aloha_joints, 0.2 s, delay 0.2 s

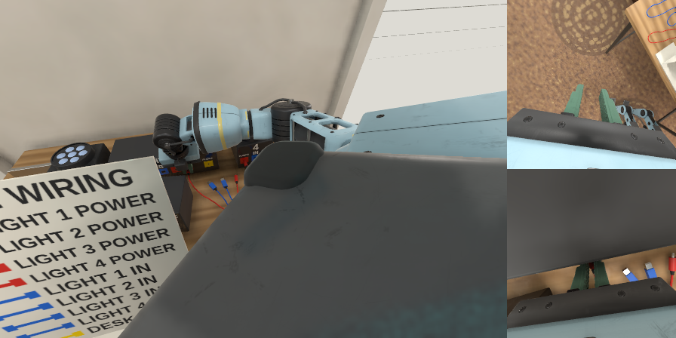R joints 84 45 -70 86 -125 86 -97, 579 -338 48, 18 -18 -97, -70 -72 0, 10. L joints 86 125 -52 118 111 -75 -1, 288 570 332, 35 0 -94, -1 -100 0, 30. Torso joints 436. Base. Head -58 48. Camera 140 -67 565, 36 -57 -74, -85 -53 0
[1.498, 2.178, -0.903, 2.060, 1.932, -1.318, -0.016, 0.28, 1.464, 0.785, -1.220, 1.506, -2.184, 1.492, -1.687, 0.10, 0.436, 0.000, 0.000, 0.000, -1.011, 0.838]

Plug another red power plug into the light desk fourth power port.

[1.498, 2.178, -0.903, 2.060, 1.932, -1.318, -0.016, 0.28, 1.464, 0.785, -1.220, 1.504, -2.185, 1.491, -1.688, 0.20, 0.436, 0.000, 0.000, 0.000, -1.010, 0.837]
